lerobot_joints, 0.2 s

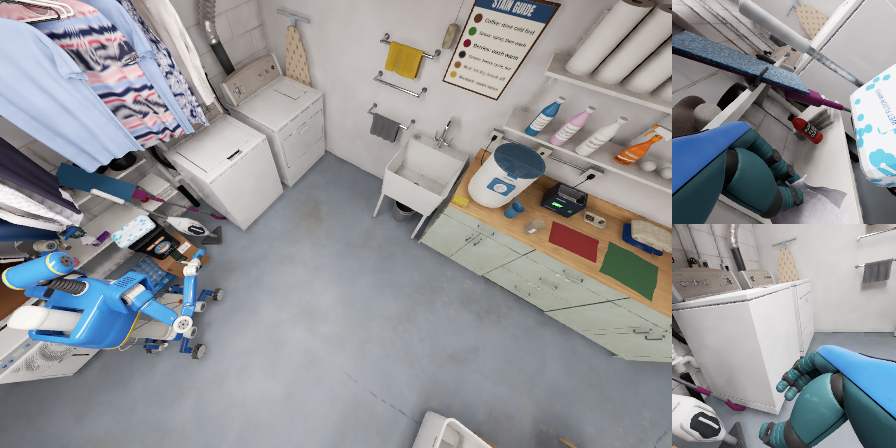R joints -32 47 21 135 -118 44 -124, 421 -323 788, 36 68 -64, 89 -47 0, 40, tips 15 19 124, 21 74 125, 4 74 125. L joints -1 37 43 130 -131 88 173, 449 477 883, 34 13 -93, -94 2 -34, 0, tips 15 -31 125, 22 -46 124, 3 -46 126. Torso joints 446. Base. Camera -85 -1390 2350, 48 4 -88, 10 -100 1
{"right_j1.pos": -31.7, "right_j2.pos": 47.4, "right_j3.pos": 21.4, "right_j4.pos": 134.9, "right_j5.pos": -117.9, "right_j6.pos": 44.5, "right_j7.pos": -124.2, "right_grip.pos": 42, "right_thumb_x.pos": 15.0, "right_thumb_y.pos": 19.2, "right_thumb_z.pos": 124.1, "right_index_x.pos": 21.1, "right_index_y.pos": 74.5, "right_index_z.pos": 125.3, "right_middle_x.pos": 4.1, "right_middle_y.pos": 74.1, "right_middle_z.pos": 125.3, "left_j1.pos": -0.8, "left_j2.pos": 36.6, "left_j3.pos": 42.9, "left_j4.pos": 130.3, "left_j5.pos": -131.2, "left_j6.pos": 88.0, "left_j7.pos": 172.6, "left_grip.pos": 0, "left_thumb_x.pos": 14.7, "left_thumb_y.pos": -31.2, "left_thumb_z.pos": 124.8, "left_index_x.pos": 22.1, "left_index_y.pos": -45.7, "left_index_z.pos": 124.1, "left_middle_x.pos": 3.3, "left_middle_y.pos": -46.3, "left_middle_z.pos": 125.5, "t1.pos": 445.6, "forward.pos": 0.0, "left.pos": 0.0, "turn_left.pos": 0.0}

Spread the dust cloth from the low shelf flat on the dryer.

{"right_j1.pos": -31.7, "right_j2.pos": 47.3, "right_j3.pos": 21.3, "right_j4.pos": 134.9, "right_j5.pos": -117.9, "right_j6.pos": 44.4, "right_j7.pos": -124.3, "right_grip.pos": 42, "right_thumb_x.pos": 15.4, "right_thumb_y.pos": 18.8, "right_thumb_z.pos": 123.9, "right_index_x.pos": 21.0, "right_index_y.pos": 74.7, "right_index_z.pos": 125.3, "right_middle_x.pos": 4.2, "right_middle_y.pos": 74.4, "right_middle_z.pos": 126.0, "left_j1.pos": 5.4, "left_j2.pos": 31.8, "left_j3.pos": 42.0, "left_j4.pos": 133.0, "left_j5.pos": -137.2, "left_j6.pos": 92.8, "left_j7.pos": 172.8, "left_grip.pos": 0, "left_thumb_x.pos": 17.6, "left_thumb_y.pos": -54.7, "left_thumb_z.pos": 116.8, "left_index_x.pos": 19.1, "left_index_y.pos": -34.3, "left_index_z.pos": 118.6, "left_middle_x.pos": 4.5, "left_middle_y.pos": -40.2, "left_middle_z.pos": 122.2, "t1.pos": 446.1, "forward.pos": 0.0, "left.pos": -0.2, "turn_left.pos": 0.0}
